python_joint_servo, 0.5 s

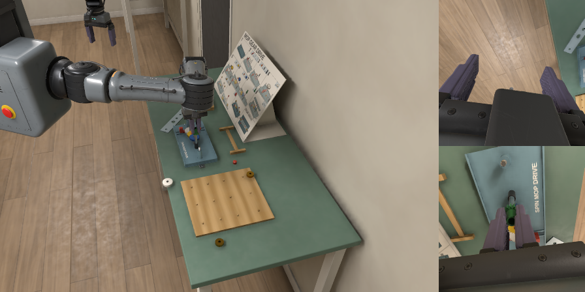R joints 81 82 -95 111 -78 -6 84, 365 -461 126, 0 0 -100, -56 83 0, 15. L joints 124 4 -115 77 -77 38 160, 530 20 372, 0 0 -100, 0 -100 0, 94. Torso joints 609. Base. Camera -751 -927 1067, 72 23 -65, 31 -95 0
right.servo_j([1.407, 1.436, -1.653, 1.944, -1.353, -0.112, 1.471])
right.gripper.move(0.015)
left.servo_j([2.169, 0.063, -2.006, 1.337, -1.342, 0.669, 2.788])
left.gripper.move(0.094)
torso.move(0.609)
base.move(0.000, 0.000, 0.000)

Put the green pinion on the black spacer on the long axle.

right.servo_j([1.392, 1.429, -1.660, 1.934, -1.332, -0.121, 1.467])
right.gripper.move(0.000)
